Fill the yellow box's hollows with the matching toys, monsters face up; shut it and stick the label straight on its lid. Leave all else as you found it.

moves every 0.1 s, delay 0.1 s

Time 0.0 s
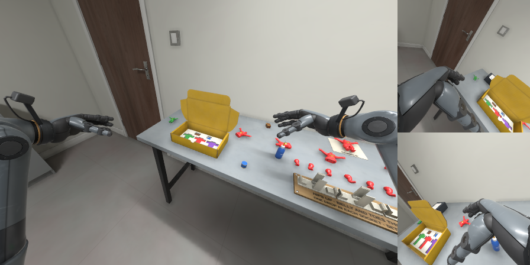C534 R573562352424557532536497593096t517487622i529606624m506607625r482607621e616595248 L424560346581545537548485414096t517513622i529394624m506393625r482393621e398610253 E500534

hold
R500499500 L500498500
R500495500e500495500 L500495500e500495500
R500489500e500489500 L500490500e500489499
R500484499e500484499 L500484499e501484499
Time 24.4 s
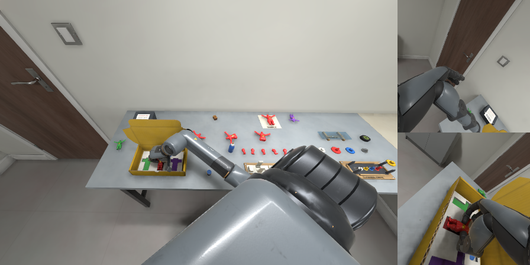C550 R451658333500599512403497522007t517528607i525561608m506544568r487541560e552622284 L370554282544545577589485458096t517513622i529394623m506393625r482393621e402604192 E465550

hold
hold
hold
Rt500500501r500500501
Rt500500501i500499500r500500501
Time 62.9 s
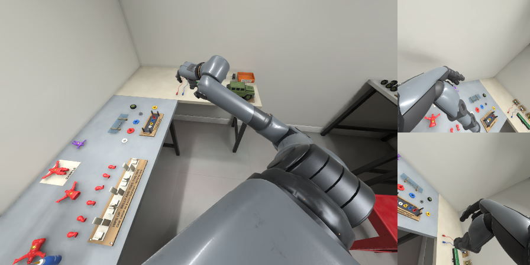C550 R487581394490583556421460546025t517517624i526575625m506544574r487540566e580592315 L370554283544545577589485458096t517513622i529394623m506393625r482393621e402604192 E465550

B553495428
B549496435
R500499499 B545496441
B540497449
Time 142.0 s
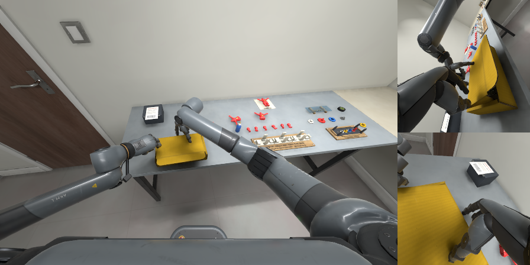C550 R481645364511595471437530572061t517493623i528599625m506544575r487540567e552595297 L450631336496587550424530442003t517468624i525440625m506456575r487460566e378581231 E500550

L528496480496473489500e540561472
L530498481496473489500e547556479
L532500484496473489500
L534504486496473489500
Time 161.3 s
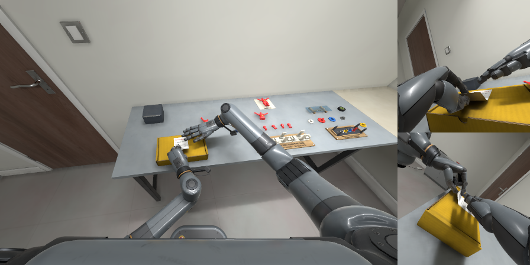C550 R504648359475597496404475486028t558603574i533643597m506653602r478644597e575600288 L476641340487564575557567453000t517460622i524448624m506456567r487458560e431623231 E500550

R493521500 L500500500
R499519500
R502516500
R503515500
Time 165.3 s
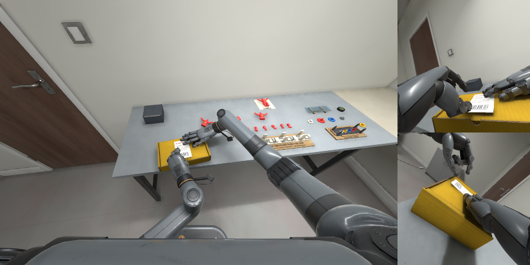C550 R502659362472596498406472482032t558603574i534646591m506658595r478643599e569600292 L478636331487564576557567453012t517473624i525434625m506456575r487460566e430622225 E500550

R507519506m500475524r500498502 L502499496
R507519505i498484517m500474524r500500501 L501501499
Ri498483517m500473525r500501500
Ri498484516m500473525r500499500
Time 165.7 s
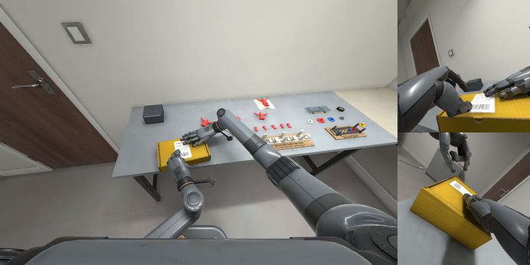C550 R502659362472596498406472482032t558603574i534646592m506657596r478642600e568600292 L478635328487564576557567453012t517473624i525434625m506456575r487460566e430622223 E500550

Ri498483517m500472525r500499500
Ri498483517m500473524
Ri498482517m500472524r500502498
Ri498481518m500471525r500503497
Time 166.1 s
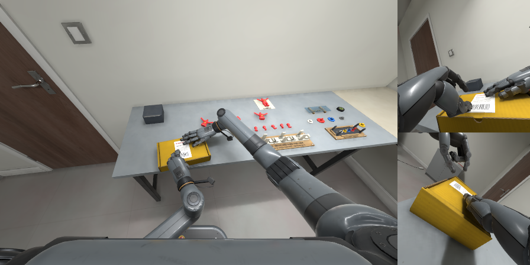C550 R502659362472596498406472482031t558603574i534645593m506657597r479641600e568600292 L478635328487564576557567453012t517473624i525434625m506456575r487460566e430622223 E500550

Ri498480518m500471525
Ri498480518m500470525r500502498
Ri497480518m500470525 L501503506
Ri497480518m500469525 L501504507
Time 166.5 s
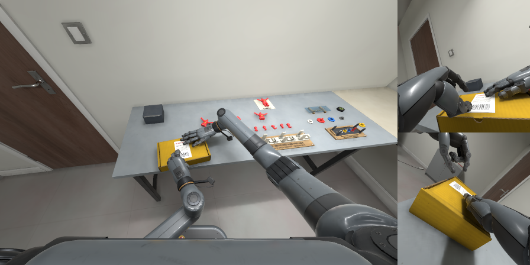C550 R502658362471596498406471482030t558603574i534644594m506656598r478644597e568600293 L478635328487564576557567453012t517473624i525434625m506456575r487460566e430622223 E500550

Ri497480518m500468526 L500503507
Ri497479519
R500503504499500500500 L500502503
Rm500468525
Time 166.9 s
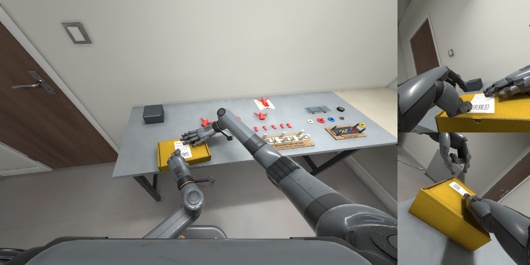C550 R501657362466594497408466480022t558603574i533637603m506648607r478644597e568600292 L478636329487564576557567453012t517473624i525434625m506456575r487460566e431622224 E500550

Ri498483513m500473518 L501502503
Ri499488508
Ri499490507m500479513
R505509501i499493505m500481512 L494496500t500506500i500494500
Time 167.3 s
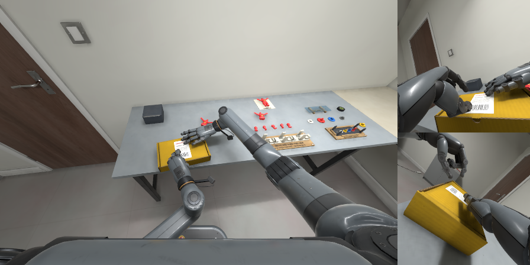C550 R500655362465594497408465480017t558603574i532632607m506642612r478644597e567600292 L478636328487564576557567453012t517473624i525434625m506456575r487460566e430622223 E500550

R504501498500502492500m500483511 L485486496t500511500i501489500
R503496489500501491500i499495503m500485510 L475476492t500516500i501484501
R502497475499500490500i500498501m500488508 L468470490t500513500i501487501
R500499464499499491500i500502499m500491506 L460468490i501492500
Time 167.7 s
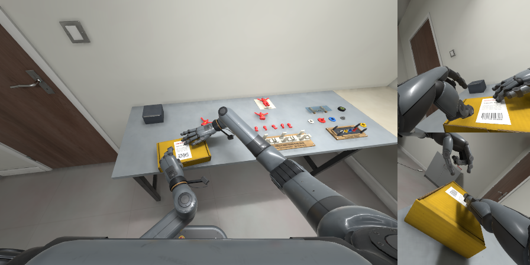C550 R501653358470595497406470481013t558603574i531627610m506638615r478644597e571601288 L470628325488565575557566452031t517486624i526421625m506456575r487460566e426620218 E500550

R499500461499499491500i501508494m500495503 L454468492
R499506468498499492500i501510492m500498502 L450470494
R500517479498498494500i501509491m500500501 L449470495
R501524488i501506493m500500501 L453473496e468471484
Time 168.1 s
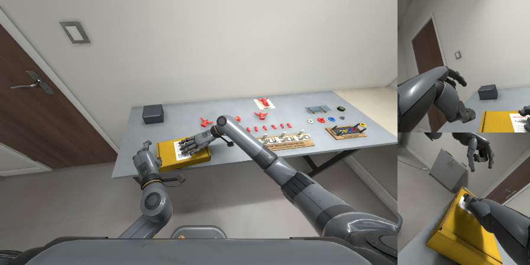C550 R501653345478597495404478481019t558603574i533636604m506642613r478644597e579606280 L450615322488565575557566452039t517491624i527416625m506456575r487460566e412612210 E500550

R502526493i501505494m500497502 L462478497e474474487
R503526496m500493506 L475486498e485482491
R503526497500499494500i500501499m500492508 L488494499e494492496
R503525497i500499501
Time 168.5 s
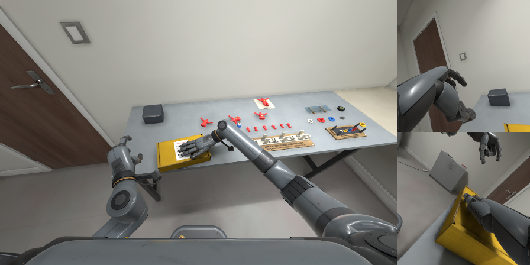C550 R501659344475597495405474481031t558603574i534645594m506656597r478648593e578608278 L436606320488565575557566452039t517491624i527416625m506456575r487460566e400600204 E500550

Ri500498502m500489512
R499501502500500500500t499501500i499495506r501496506
Ri499495508
Rt500501500m500488513r501494507
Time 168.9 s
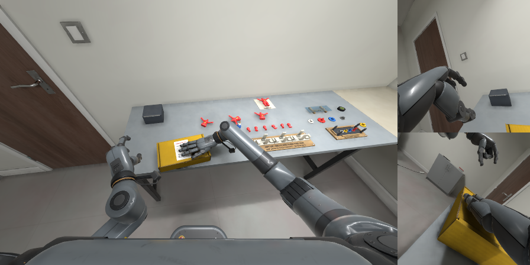C550 R501659344468595495407467482029t558603574i533644595m506654600r478647595e578608277 L436606320488565575557567452039t517491624i527416625m506456575r487460566e400600203 E500550

Ri500499502m500488512r500496504
R502505499t501500500i500498502m500488512
Rt498501500i500497502m500488512r500499501 L500501501
R502499500i500498502 L507507501
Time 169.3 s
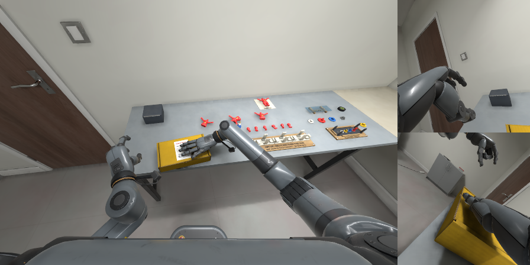C550 R501658344469595496407469481028t560603574i533642597m506652601r478644597e578608277 L436606320487565575557567452039t517491624i527416625m506456575r487460566e400600203 E500550

R502488500i500499500 L520517500
R510477504t501500500i500501499m500491509 L532527499
R523470509500500496500t501499500i500502498m500492507r500501499 L540534498500501500500
R535468515499499497500m500504496 L544537497
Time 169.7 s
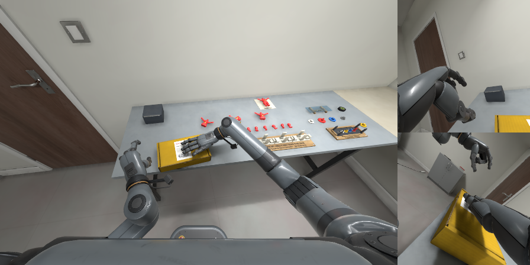C550 R504651345472596496406472481022t559603574i533642597m506642612r478643598e581607277 L446614319487564575557567453039t517491624i527416625m506456575r487460566e405605205 E500550

R543469518499499497500m500508493 L545539497e527521513
R547470519499499498500m500509491 L545539497e527519514
R548471519499499498500m500507493 L544538498
R547471520500499498500t498501500 L538535503
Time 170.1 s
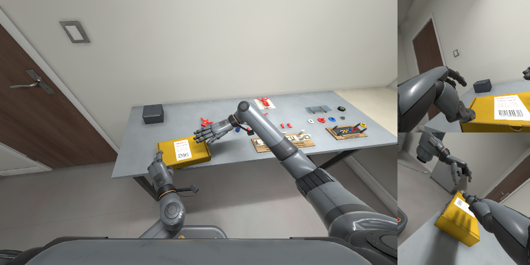C550 R525636353476597495405475480028t560602574i533643596m506651604r478644597e590598282 L468633318487564576557567453039t517491624i527416625m506456575r487460566e421616211 E500550

R546472520500499498500 L529531510
R540475517499499498500 L520526515
R532481513499499498500 L512520518
R520489508 L504512518
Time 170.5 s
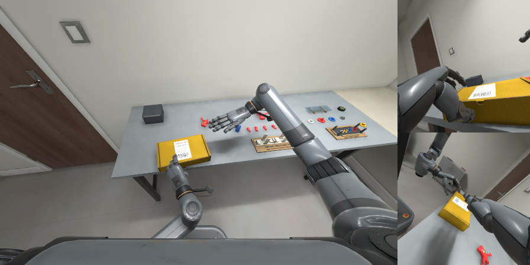C550 R541626360478597494405477479028t558603574i533643596m506653602r478644597e593592285 L477643323487564576557567453039t517491624i527416625m506456575r487460566e428620217 E500550

R508495504 L497505516
L493501514
L491500514
L490500515
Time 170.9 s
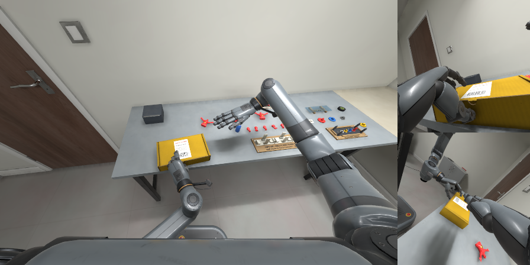C550 R545624362479598494405478479028t558603574i533643596m506653602r478644597e593589287 L476646330488564576557567452039t517492624i527416625m506456575r487460566e430622222 E500550

L490500515
L490500514
L490500514
R501500499 L494497504
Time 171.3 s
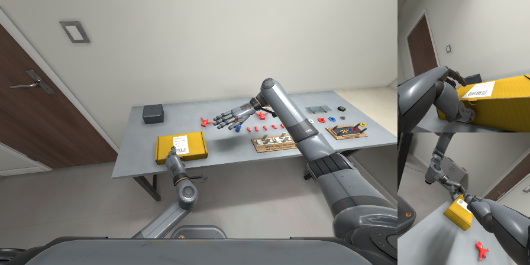C550 R545624361479598494405478479028t558603574i533643596m506653602r478644597e593589287 L472646336488564575557567452039t516492624i527416625m506456575r487460566e429622225 E500550

L500491489t501499499
L498480480
L489468480
L479462482t500501500
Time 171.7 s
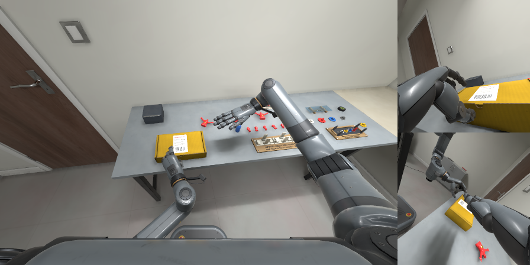C550 R545624361479598494405478479028t558603574i533643596m506653602r478644597e594589287 L470639331488565575557567452038t517491623i527416625m506456575r487460566e427621222 E500550

R499500500 L472462483
L466467483
L460473481e467476476
L457476479e464470475
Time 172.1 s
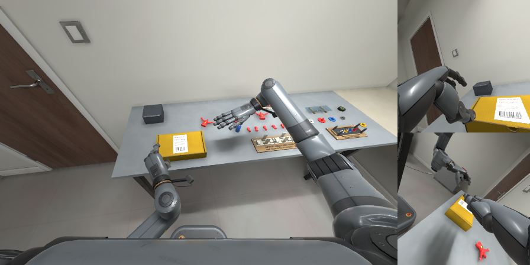C550 R545624361479598494405478479028t558603574i533643596m506653602r478644597e594589287 L457624324488565575557566452039t517492623i527416625m506456575r487460566e417615212 E500550

L456478479500499500500e465465473
L461481482
L469484486
L481490491
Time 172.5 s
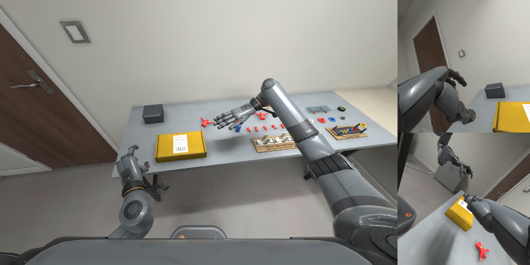C550 R545624361479598494405478479028t558603574i533643596m506653602r478644597e594589287 L440615316488565575557566452039t517492623i527416625m506456575r487460566e402601201 E500550

L493497496
hold
hold
hold
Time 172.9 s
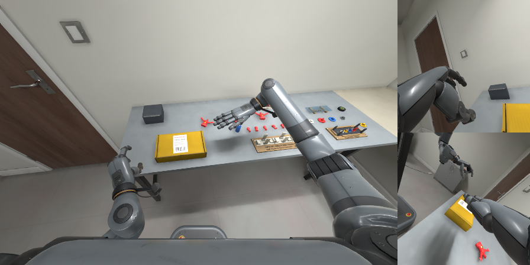C550 R545624361479598494405478479028t558603574i533643596m506653602r478644597e594589287 L436613314488565575557566452039t517492623i527416625m506456575r487460566e399595197 E500550

hold
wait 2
R499500500 L499499498
L499498496
hold
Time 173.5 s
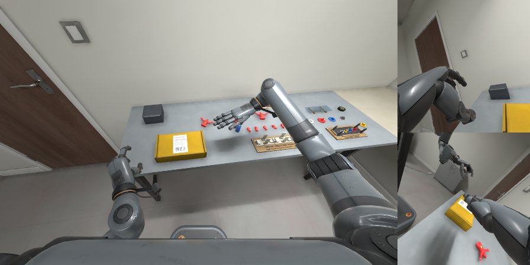C550 R545624361479598494405478479028t558603574i533643596m506653602r478644597e594589287 L436613313488565575557566452039t517492623i527416625m506456575r487460566e399595197 E500550

hold
L500500500
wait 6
R501500500
hold
hold
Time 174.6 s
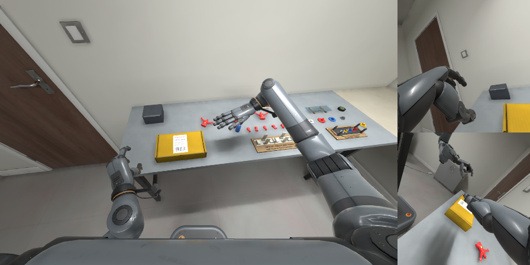C550 R545624361479598494405478478028t558603574i533643596m506653602r478644597e594589287 L436613313488565575557566452039t517492623i527416625m506456575r487460566e399594197 E500550

hold
hold
hold
hold
